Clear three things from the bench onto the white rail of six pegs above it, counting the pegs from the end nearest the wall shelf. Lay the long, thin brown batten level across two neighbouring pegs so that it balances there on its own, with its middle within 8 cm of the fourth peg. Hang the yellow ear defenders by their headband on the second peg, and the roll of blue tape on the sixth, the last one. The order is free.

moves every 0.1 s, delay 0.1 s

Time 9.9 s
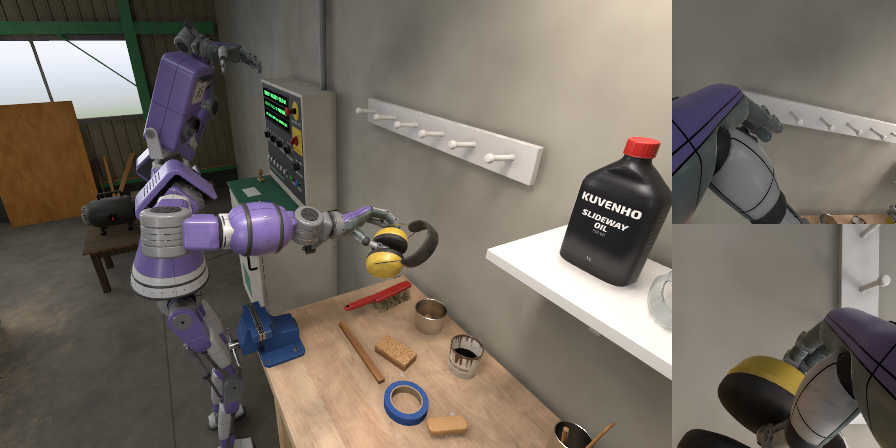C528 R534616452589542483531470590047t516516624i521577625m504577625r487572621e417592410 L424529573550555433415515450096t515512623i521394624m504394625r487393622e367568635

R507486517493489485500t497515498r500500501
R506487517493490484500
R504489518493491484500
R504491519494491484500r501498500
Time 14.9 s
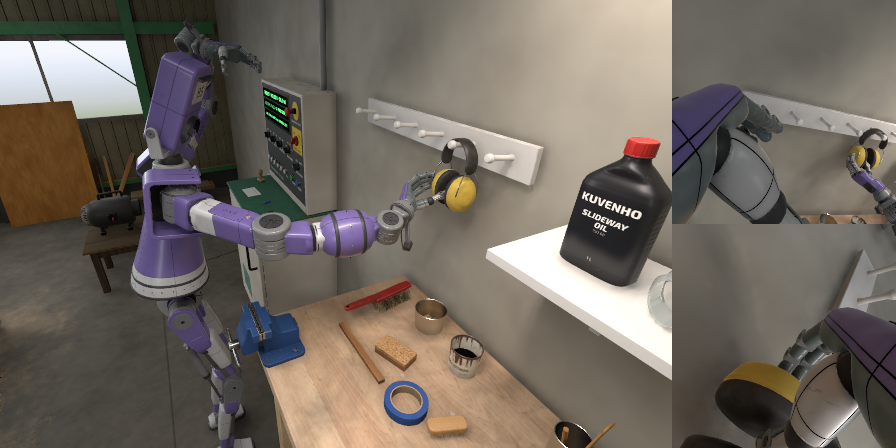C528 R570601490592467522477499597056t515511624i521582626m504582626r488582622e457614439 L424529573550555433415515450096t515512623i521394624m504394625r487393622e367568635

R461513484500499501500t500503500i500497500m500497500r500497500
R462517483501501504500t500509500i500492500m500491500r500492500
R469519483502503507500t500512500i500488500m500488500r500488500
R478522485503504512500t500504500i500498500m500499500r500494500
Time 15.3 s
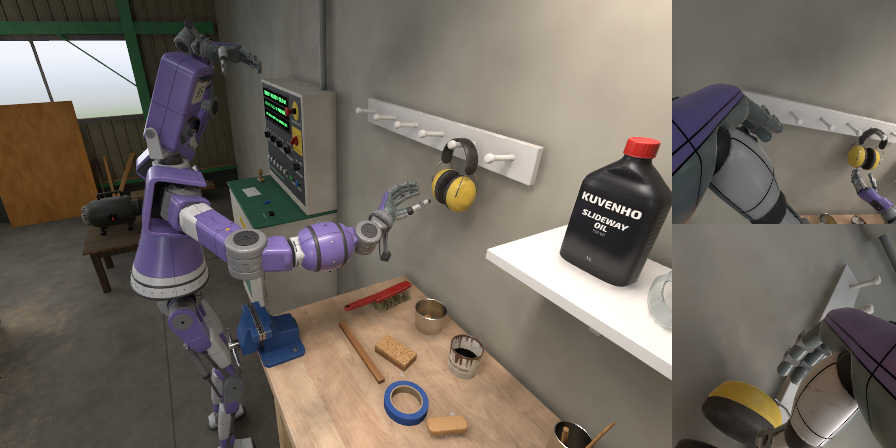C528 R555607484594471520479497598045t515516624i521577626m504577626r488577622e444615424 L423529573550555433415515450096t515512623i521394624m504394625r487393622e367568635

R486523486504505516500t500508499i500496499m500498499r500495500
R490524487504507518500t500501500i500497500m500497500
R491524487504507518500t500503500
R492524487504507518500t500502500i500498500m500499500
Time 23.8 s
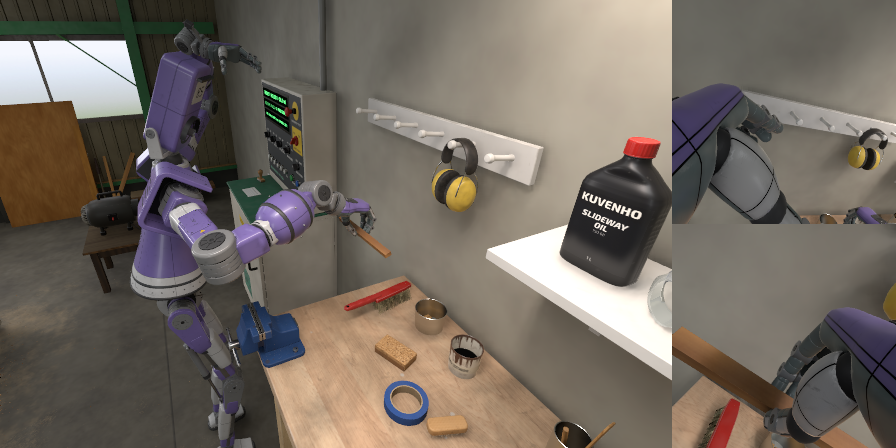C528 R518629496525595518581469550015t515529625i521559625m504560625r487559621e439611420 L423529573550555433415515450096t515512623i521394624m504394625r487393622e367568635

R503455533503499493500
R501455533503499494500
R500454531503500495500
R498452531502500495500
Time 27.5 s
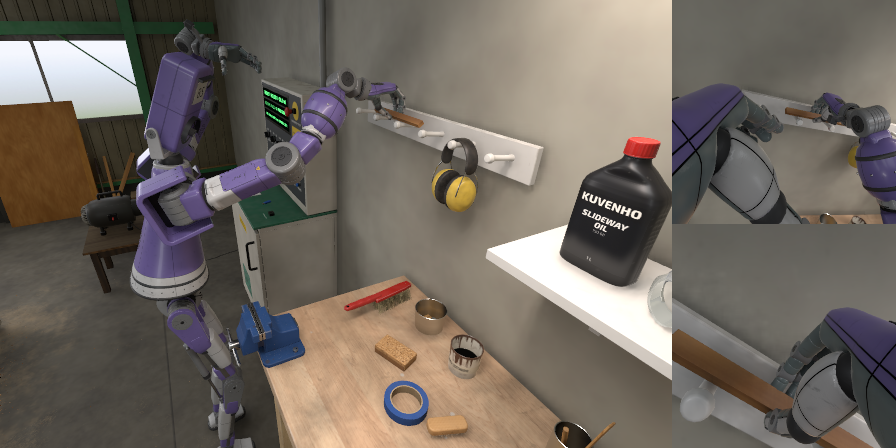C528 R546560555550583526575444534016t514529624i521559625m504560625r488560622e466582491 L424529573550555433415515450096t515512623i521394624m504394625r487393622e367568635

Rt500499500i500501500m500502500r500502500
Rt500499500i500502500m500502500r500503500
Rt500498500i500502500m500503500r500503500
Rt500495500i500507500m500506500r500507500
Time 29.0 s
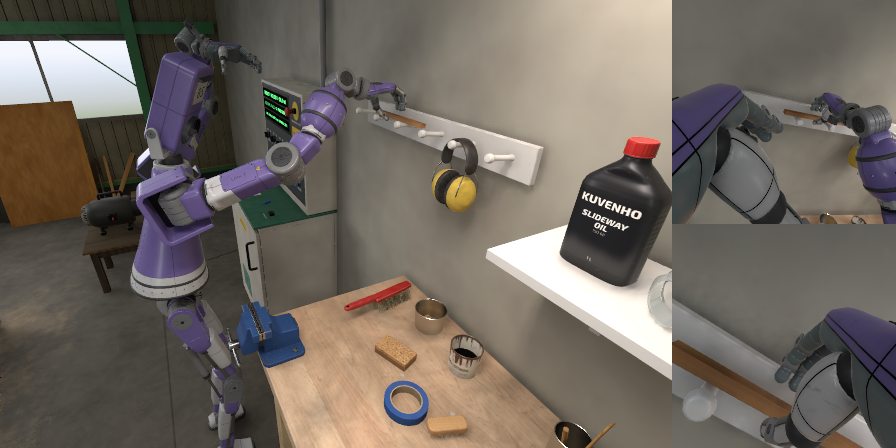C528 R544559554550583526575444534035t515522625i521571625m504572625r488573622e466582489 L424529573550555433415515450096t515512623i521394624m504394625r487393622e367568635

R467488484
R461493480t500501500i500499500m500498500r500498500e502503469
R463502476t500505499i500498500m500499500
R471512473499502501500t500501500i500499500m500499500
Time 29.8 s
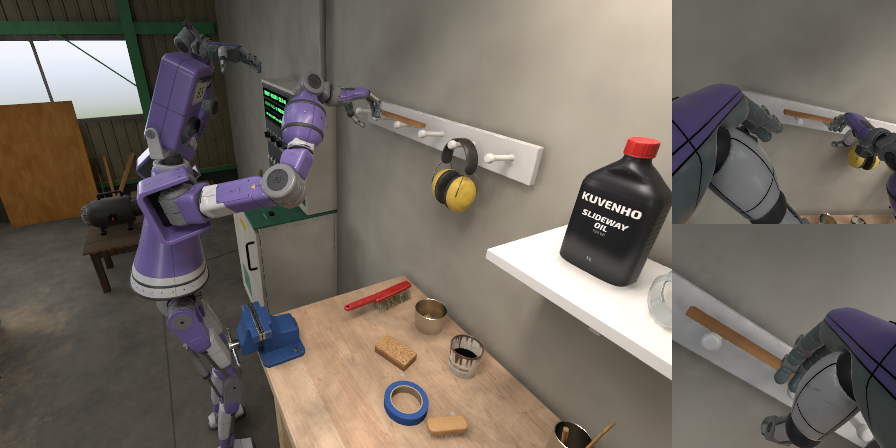C528 R525566535551583523577444530032t515523625i521570625m504571625r488571622e467595463 L424529573550555433415515450096t515512623i521394624m504394625r487393622e367568635

R511543466500506501500
R511543466499506501500e489523464
R511543466499506501500
R511543466500506501500
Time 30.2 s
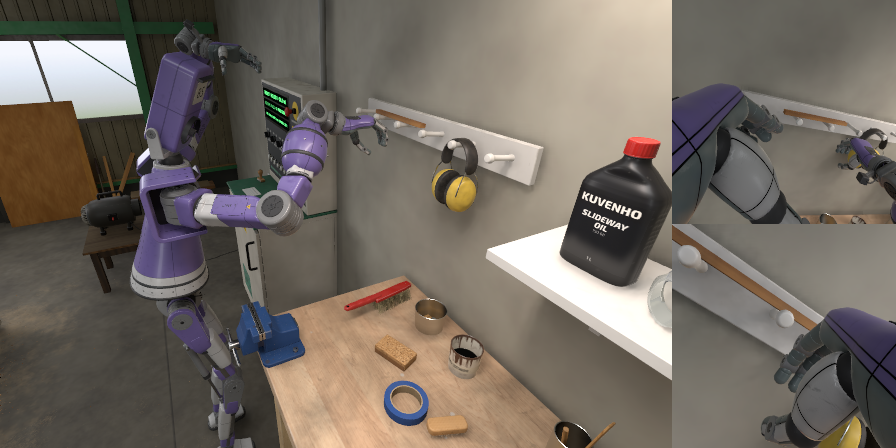C528 R530584521552583518580445524032t515523625i521570625m504571625r488571622e463605448 L423528573550555433415515450096t515512623i521394624m504394625r487393622e367568635

R510543467500505502500
R510542466500505502500
R508541465500506501500
R507540465499506501500
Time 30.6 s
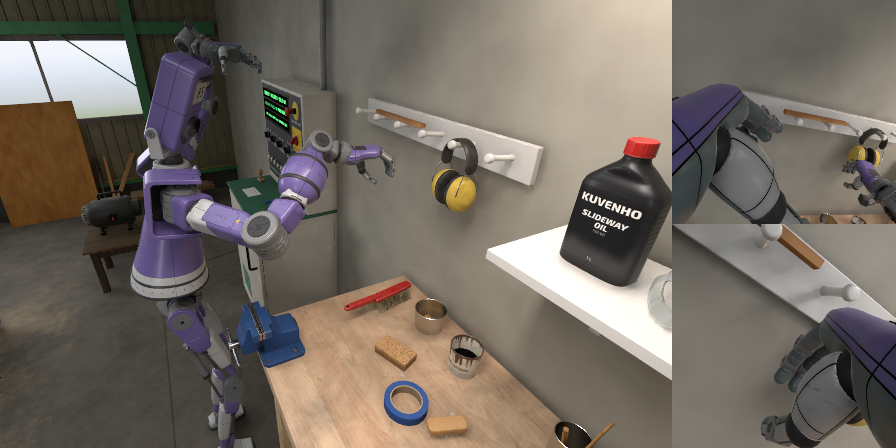C528 R534602506552584514583446517032t515523625i521570625m504571625r488571622e455612435 L424529573550555433415515450096t515512623i521394624m504394625r487393622e367568635

R506539465499506502500
R506538464500506502500
R504539462500506502500
R503538461500506502500
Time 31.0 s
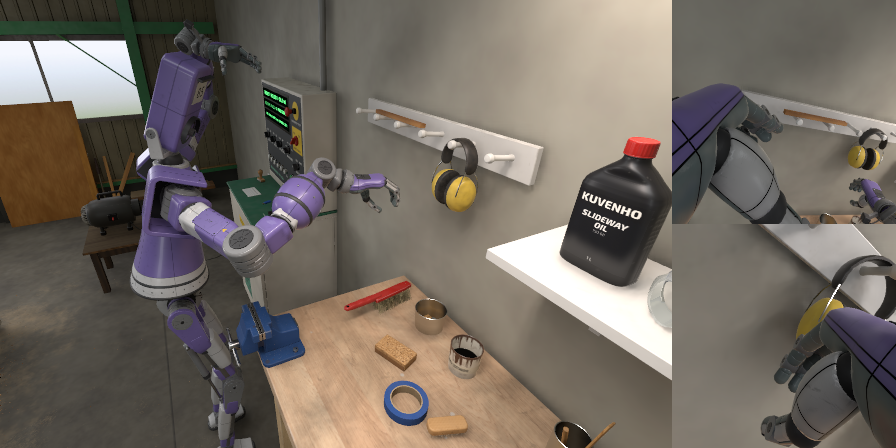C528 R536618491551585509585448510032t515523625i521570625m504571625r488571622e446614425 L424529573550555433415515450096t515512623i521394624m504394625r487393622e367568635

R502537461500506503500
R501535461499506503500
R500535459499506503500
R499535458500506503500
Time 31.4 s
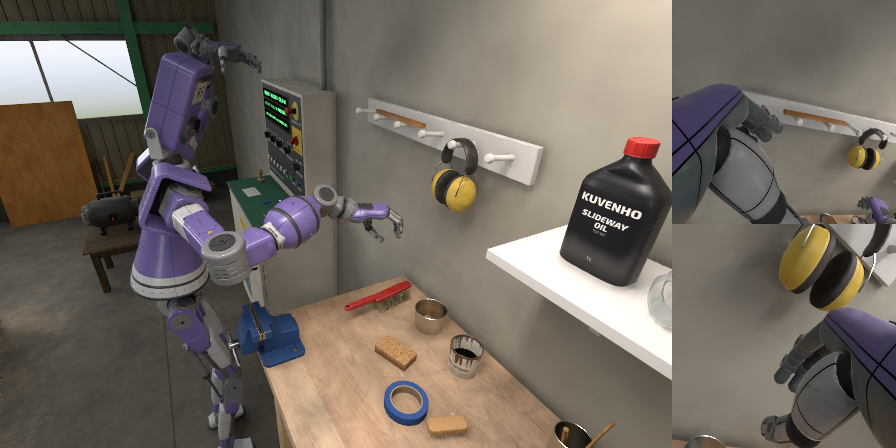C528 R537634474549587504587451503032t515523625i521570625m504571625r488571622e436611418 L424529573550555433415515450096t515512623i521394624m504394625r487393622e367568635

R498534458500506503500
R497533458500506503500
R496532457500506504500
R495533456499507504500
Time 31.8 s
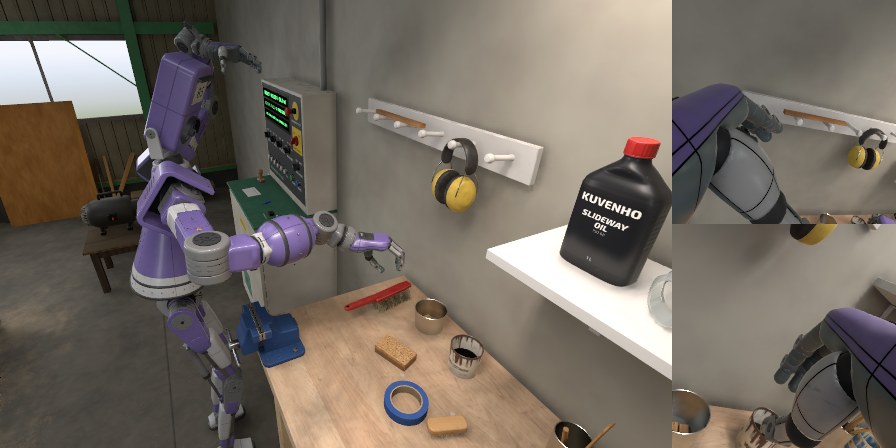C528 R535648456545589501589455495032t515523625i521570625m504571625r488571622e430607413 L423529573550555433415515450096t515512623i521394624m504394625r487393622e367568635

R494532455499507504500
R494531456500506504500
R494530456500506504500
R494531456500506504500
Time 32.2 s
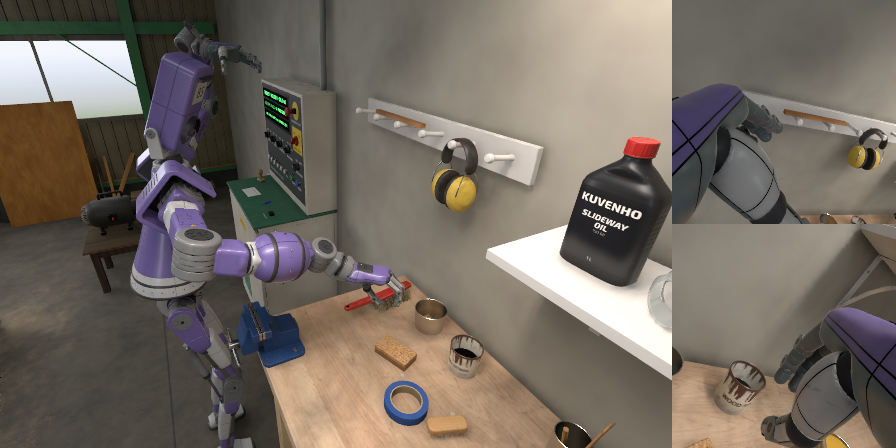C528 R533662437540592497591460487032t515523625i521570625m504571625r488571622e426604412 L423529573550555433415515450096t515512623i521394624m504394625r487393622e367568635

R494532457499506504500
R495534460499506503500
R497536465500505503500
R499539471500504503500
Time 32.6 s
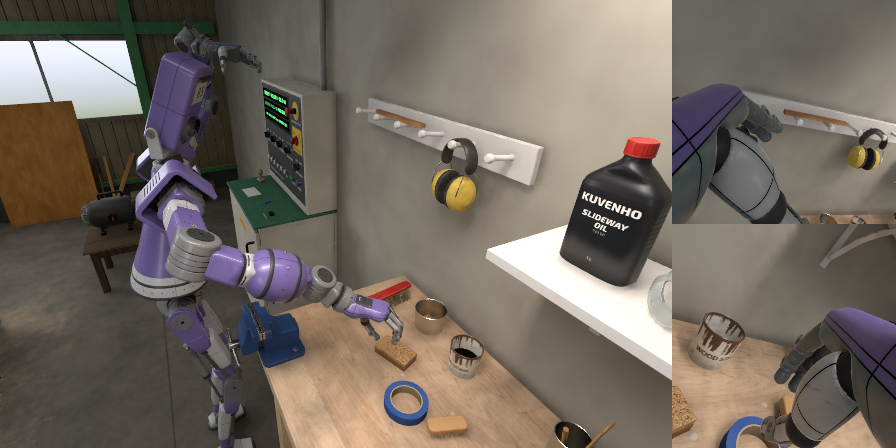C528 R530676419534594493591465479032t515523625i521570625m504571625r488571622e427606412 L423529573550555433415515450096t515512623i521394624m504394625r487393622e367568635

R502541479500503502500
R503543486499502501500
R503533493
R502523497
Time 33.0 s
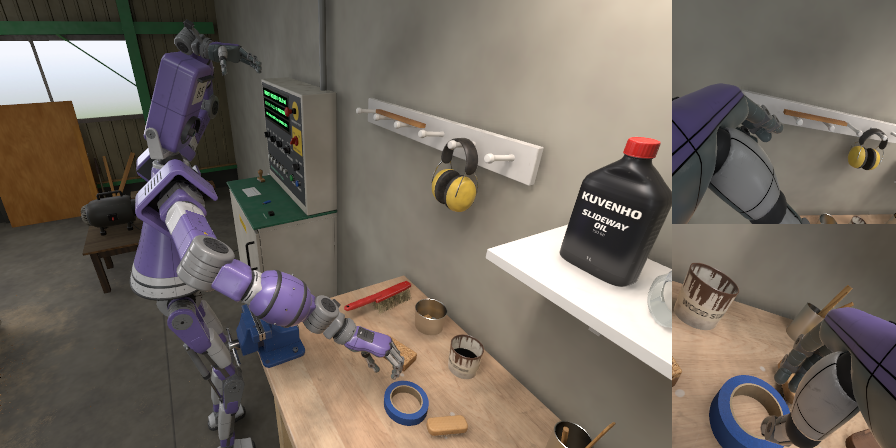C528 R531693411531595492592468476032t515523625i521570625m504571625r488571622e432615415 L424529573550555433415515450096t515512623i521394624m504394625r487393622e367568635

R501511499
hold
hold
hold
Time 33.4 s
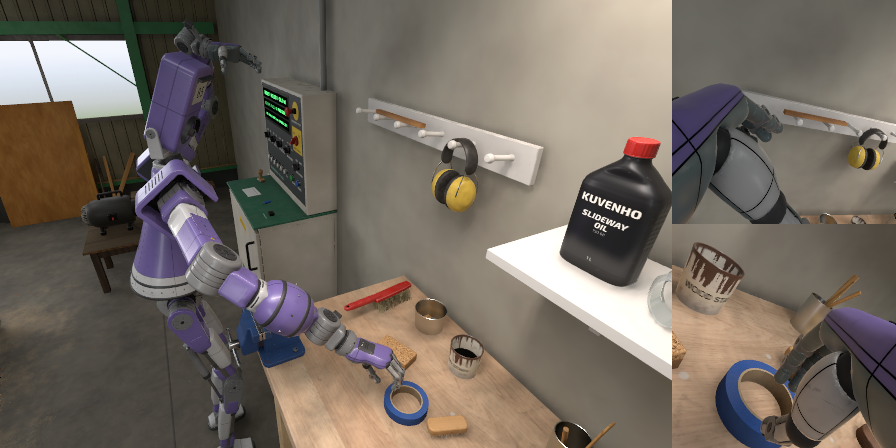C528 R531697411532594491591467476032t515523625i521570625m504571625r488571622e433616416 L423529573550555433415515450096t515512623i521394624m504394625r487393622e367568635

R501504500
R502510500
R502518500
R503524499
R504524500e509517510
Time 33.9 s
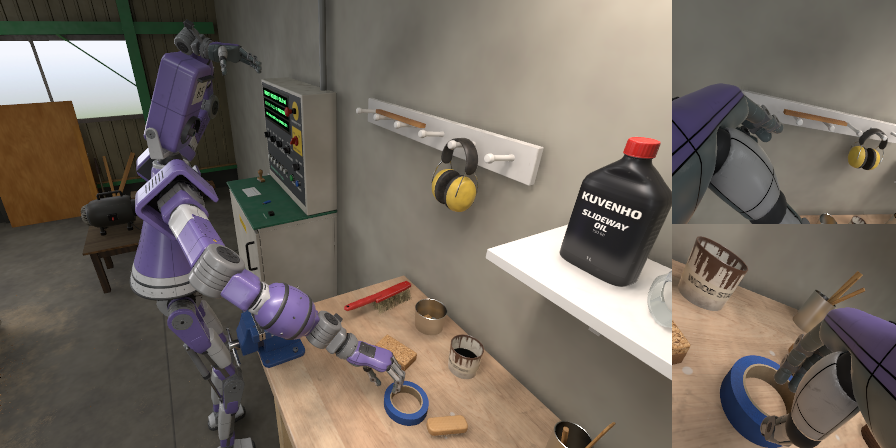C528 R532703411532595491591467476032t515523625i521570625m504571625r488571622e435621418 L424529573550555433415515450096t515512623i521394624m504394625r487393622e367568635

R503521500e509514510
R502514500
R501508499500501500500
hold
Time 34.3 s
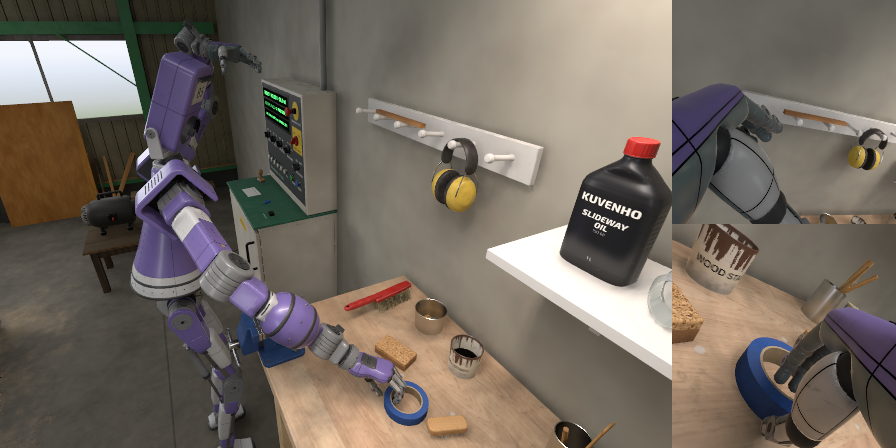C528 R533710411532595491591467476032t515523625i521570625m504571625r488571622e438626421 L424529573550555433415515450096t515512623i521394624m504394625r487393622e367568635

hold
hold
Rt500503500i500497500m500498500r500496500
Rt500505500i500495500m500496500r500494500
Rt500505500i500495500m500496500r500494500
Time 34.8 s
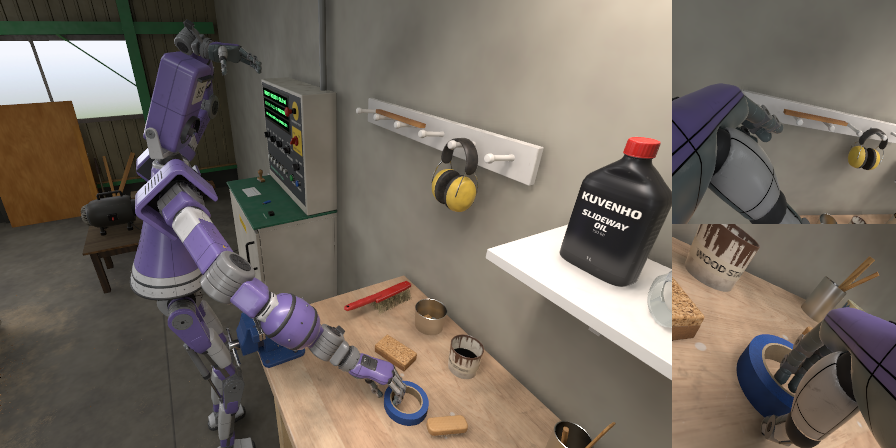C528 R533711410531595491591467475028t515526625i521568625m504569625r488568622e438626421 L424529573550555433415515450096t515512623i521394624m504394625r487393622e367568635

Rt500505500i500495500m500496500r500500499
Rt500505500i500495500m500496500
Rt500502500i500495500m500496500
Rt500499500i500495500m500496500r500501500
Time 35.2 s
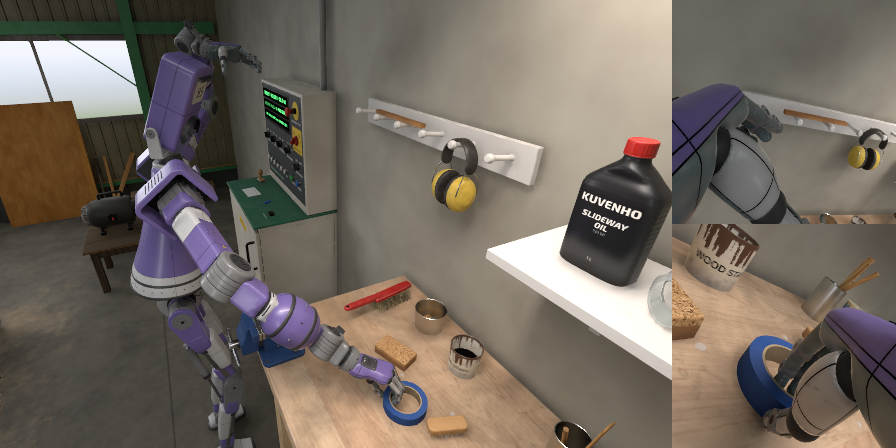C528 R533711410531595491591467475018t515530625i521563626m504564625r488568621e438626421 L423529573550555433415515450096t515512623i521394624m504394625r487393622e367568635

Ri500500499m500496500
Rm500495500
Rm500495500
Ri500501500m500495500
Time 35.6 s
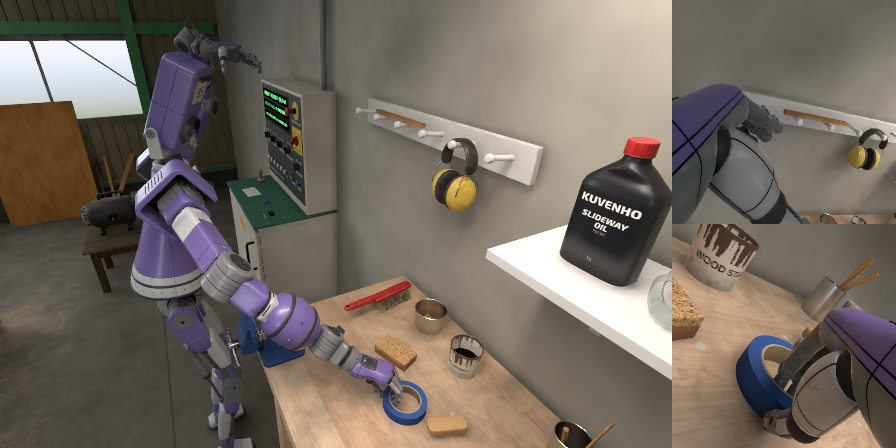C528 R533711410531595491591467475017t515528625i521563625m504558625r488568621e438626421 L424529573550555433415515450096t515512623i521394624m504394625r487393622e367568635

Rt500503500m501500500
R500501500t501511498i500497500m500499499
Rt501518495i500493498m500497498r500499500
Rt502520493i500490497m500494497r500498500
Rm501492496
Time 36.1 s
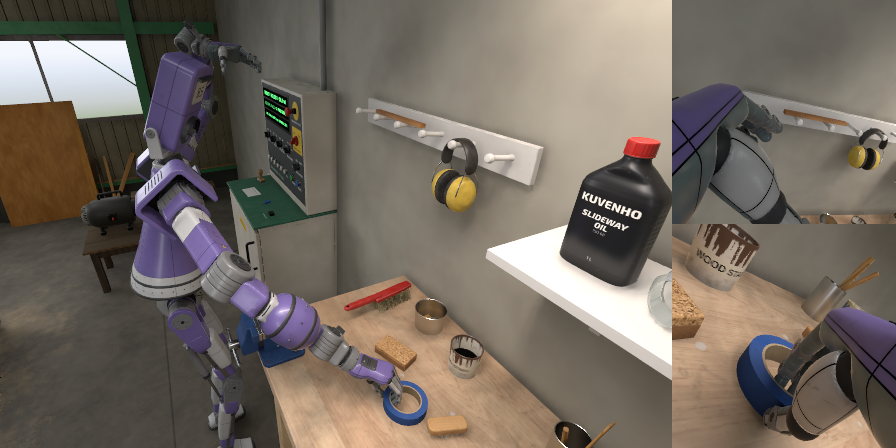C528 R533711410531595491591467475013t516533624i521562625m504559625r488568621e438626421 L424529573550555433415515450096t515512623i521394624m504394625r487393622e367568635

Ri499489496m501491496r500497499
Rt500512496i499492497m500493497r500498500
Ri499492498
R500498500i500493498
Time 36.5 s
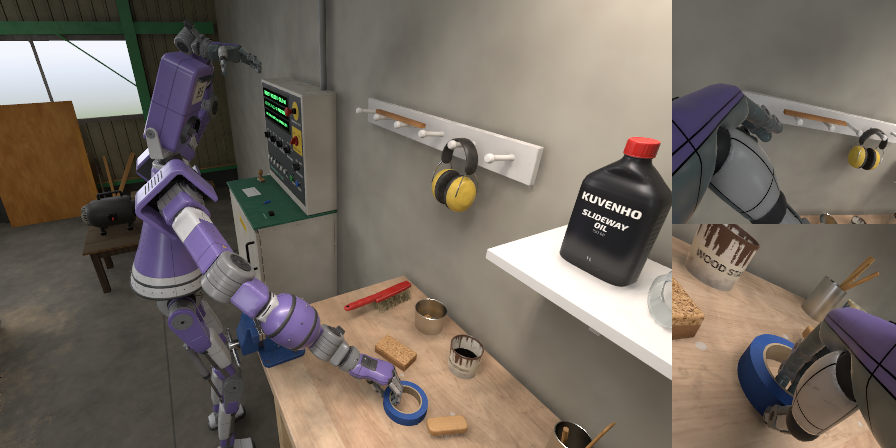C528 R533711410531595491591467475013t516532624i520561625m504558625r488566622e438626421 L423529573550555433415515450096t515512623i521394624m504394625r487393622e367568635

R500492500
R500482500
R500467500
R500455501t499514496r500498499
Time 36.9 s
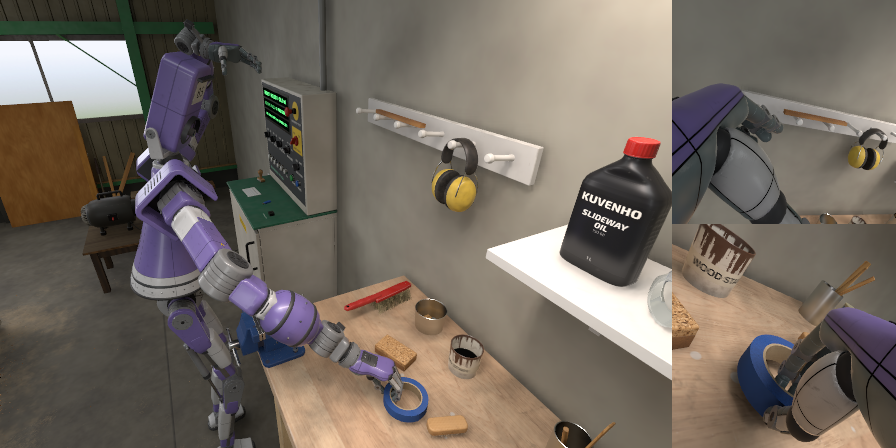C528 R533703411531595491591467475013t516532624i521561625m504558625r488566622e436621419 L424529573550555433415515450096t515512623i521394624m504394625r487393622e367568635

R499450506500499498500t500516495i500492497m501493497
R498452514500498496500t500518494i500491497
R497457525499497493500t500519494i500490497m501493497
R496463534499496490500i500491497
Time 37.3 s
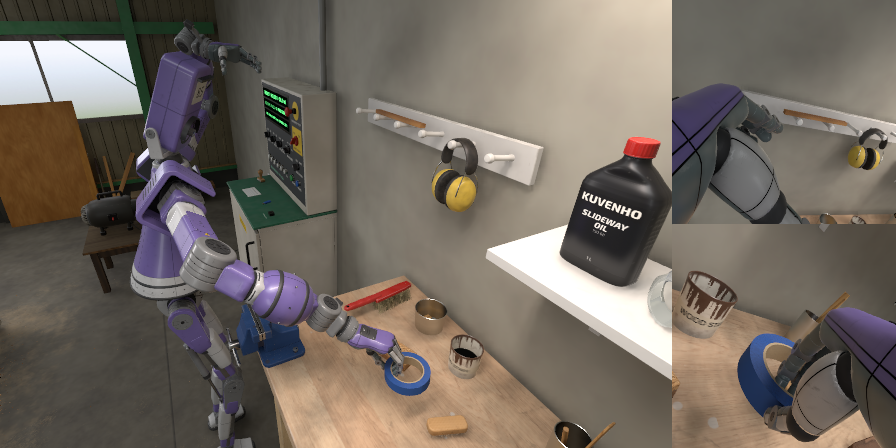C528 R532684416537593491590462478012t516532624i521561625m504558625r488566621e429611413 L423529573550555433415515450096t515512623i521394624m504394625r487393622e367568635

R495466542499495488500
R495469545499495487500
R495471547499495486500
R495471548499494486500
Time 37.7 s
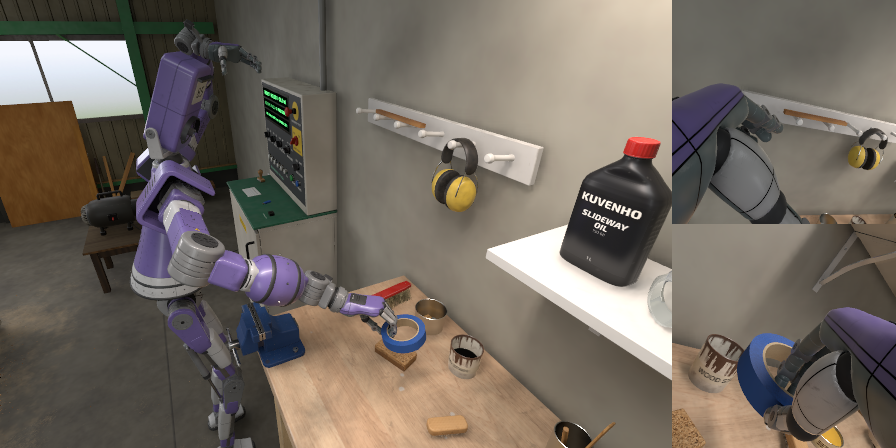C528 R531670435554584492582445485012t516532624i521561625m505558625r488566621e426607412 L424529573550555433415515450096t515512623i521394624m504394625r487393622e367568635

R495471547499494487500
R495471548499494486500
R494472548499494486500
R494472548498494486500
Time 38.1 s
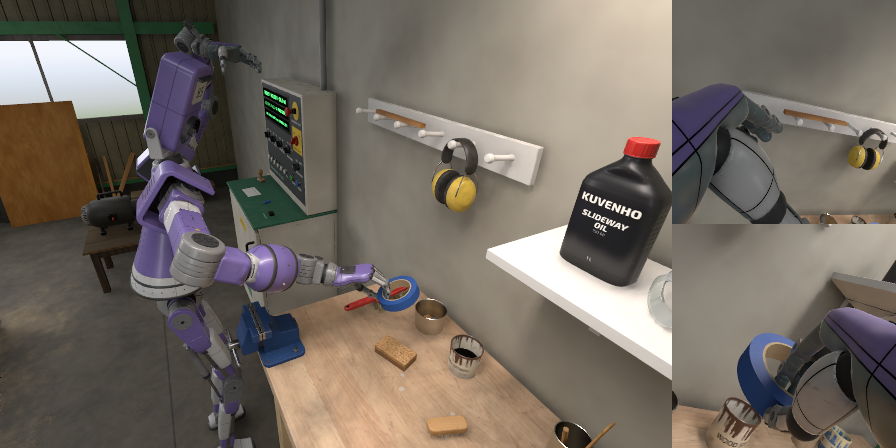C528 R529657455570571496571430492012t516532624i521561625m505558625r488566621e428608413 L424529573550555433415515450096t515512623i521394624m504394625r487393622e367568635

R494471547498494487500
R493472547498494487500
R492473546499494487500
R492473547499494486500
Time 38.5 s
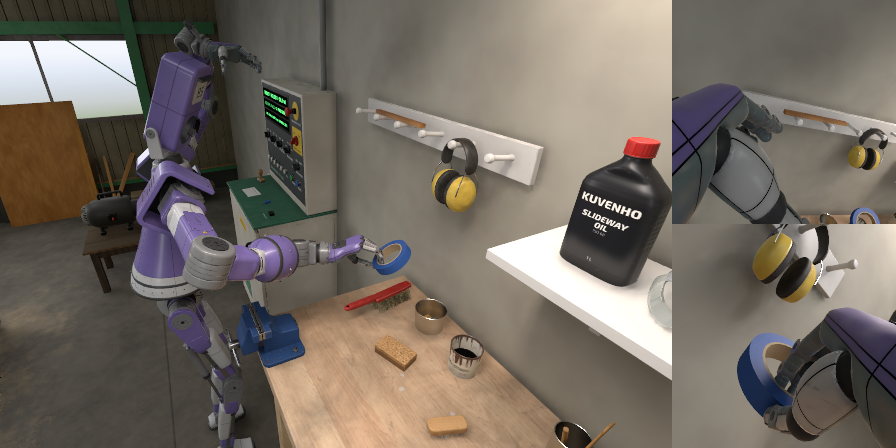C528 R527645475582557500557418500012t516532624i521560625m505558625r488566621e433613416 L424529573550555433415515450096t515512623i521394624m504394625r487393622e367568635

R491473547499494486500
R490473547499493487500
R489473546498493487500e519511516
R487474546498493487500e520510518
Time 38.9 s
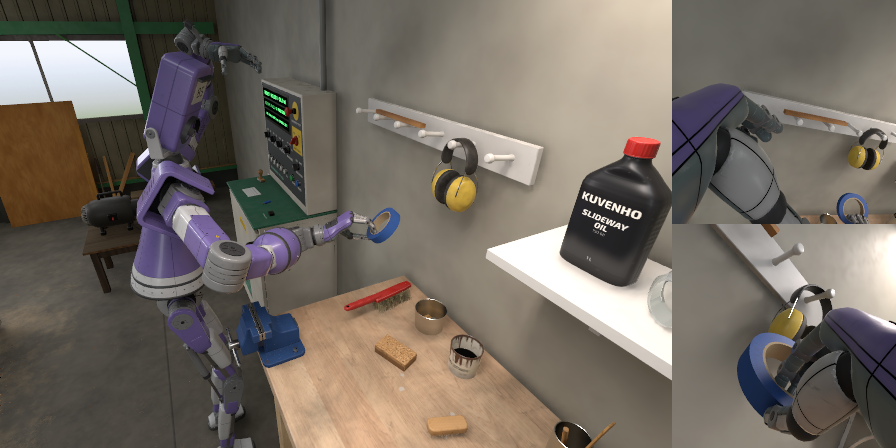C528 R523632495591540507539408506012t516532624i521560625m505558625r488566621e441619422 L424529573550555433415515450096t515512623i521394624m504394625r487393622e367568635

R487475546498493488500
R486475545499493488500
R485475545499493487500
R484475546498492487500
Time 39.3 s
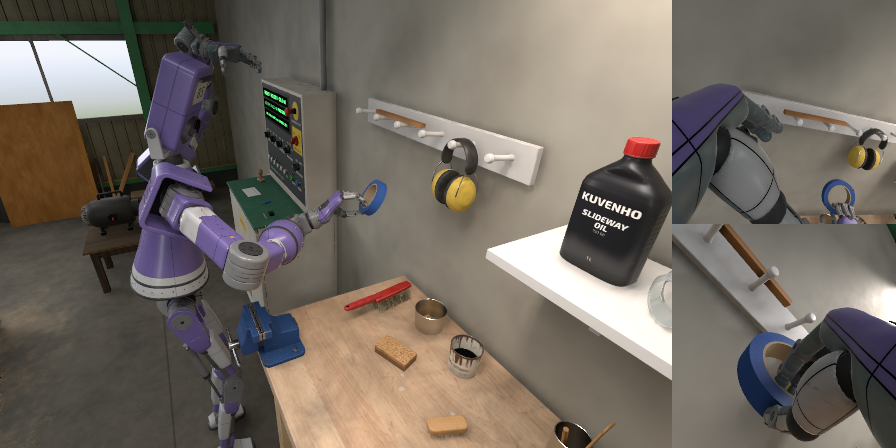C528 R518621515596523516522403512012t516532624i521560625m505558625r488566621e449624431 L423529573550555433415515450096t515512623i521394624m504394625r487393622e367568635

R483475546498492488500e518508526
R482476545499492488500e518506527
R481477545498492488500e517506528
R480478545498492489500e515506528
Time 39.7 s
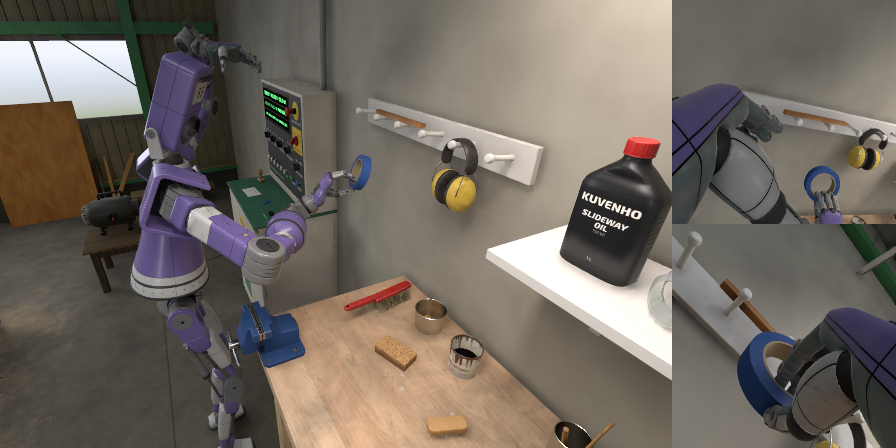C528 R510610534596507526503401516012t516532624i521560625m505558625r488566621e457627442 L424529573550555433415515450096t515512623i521394624m504394625r487393622e367568635

R480476545498492489500e515503530
R480476545498492489500e514501531
R479477546498491488500e514500532
R480477544498491488500e512498531
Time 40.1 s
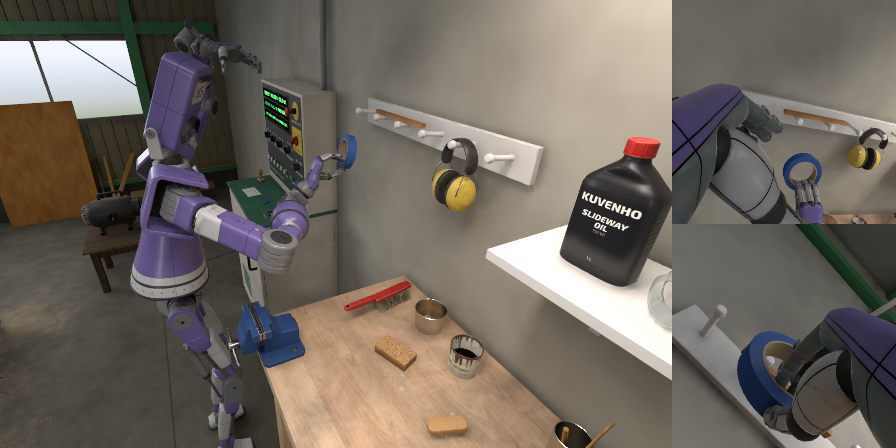C528 R502599554593492537484403518012t516532624i521560624m505558625r488566621e463628455 L424529573550555433415515450096t515512623i521394624m504394625r487393622e367568635

R483478543498492489500e511496532
R487477541498493490500e510493532
R496478540498493491500e508491531
R506480537499494493500e507491529
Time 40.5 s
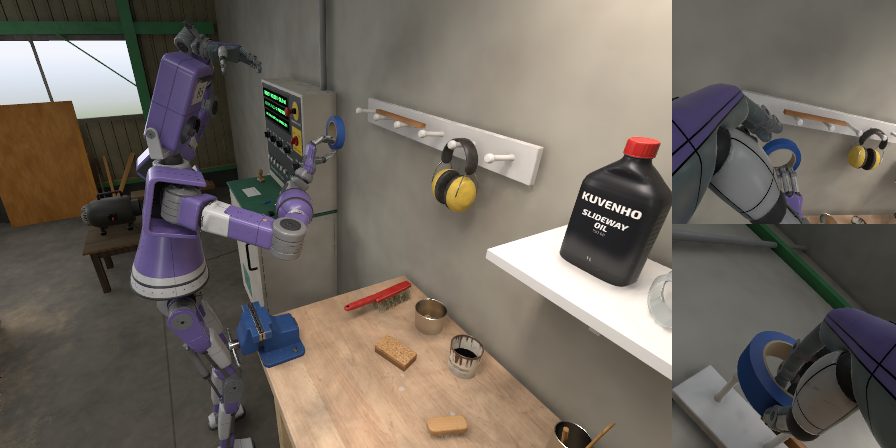C528 R496590572586480547468407519012t516532624i521560624m505558625r488566621e468626469 L423529573550555433415515450096t515512623i521394624m504394625r487393622e367568635

R518482531499496496500e505489527
R525485527499498497500e504489525
R524488518t499519493e503491518
R519493510500499500500
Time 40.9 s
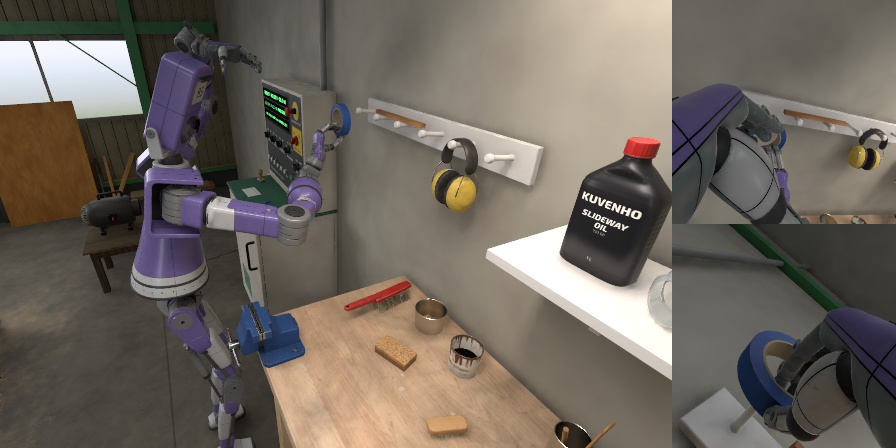C528 R505583584583476550462409519012t515532624i521560624m505558625r488566621e469622480 L424529573550555433415515450096t515512623i521394624m504394625r487393622e367568635

R510497504
hold
hold
hold
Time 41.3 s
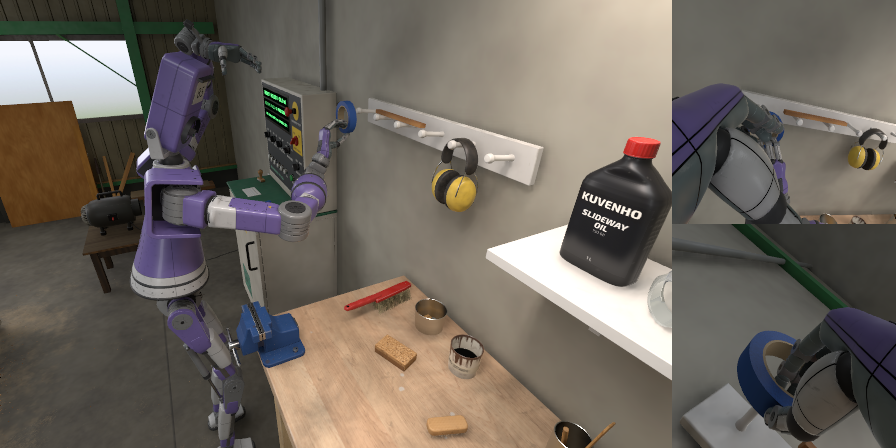C528 R507582585583476551463409518012t515532624i521560624m505558625r488566621e470621481 L423529573550555433415515450096t515512623i521394624m504394625r487393622e367568635

R504500501
R508499503500501501500
R514498507
R519498510499501502500
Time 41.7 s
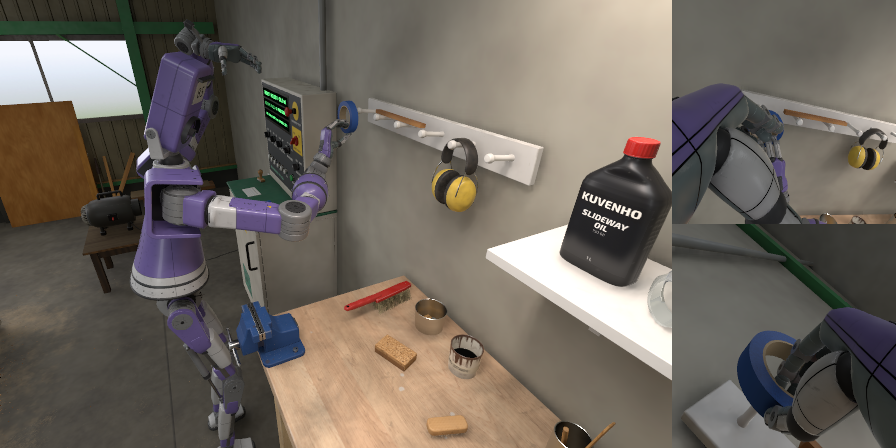C528 R511582587583477550463409518012t515532624i521560624m505558625r488566621e470621483 L424529573550555433415515450096t515512623i521394624m504394625r487393622e367568635

R522499511498501503500
R523499512498501503500
R523499511499502502500e499492516
R521500511499502502500
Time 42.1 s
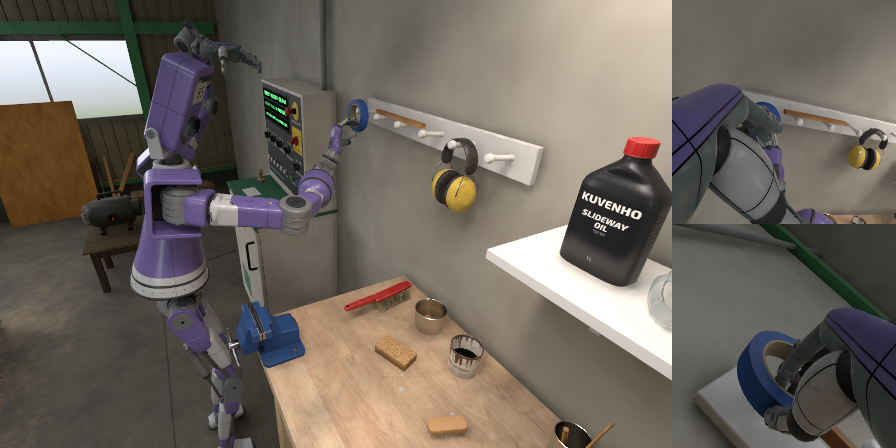C528 R520582591585481549467408521012t515532624i521560624m505558625r488566621e470619489 L424529573550555433415515450096t515512623i521394624m504394625r487393622e367568635

R517502509
R512507506
R506509503500500501500
R504510501
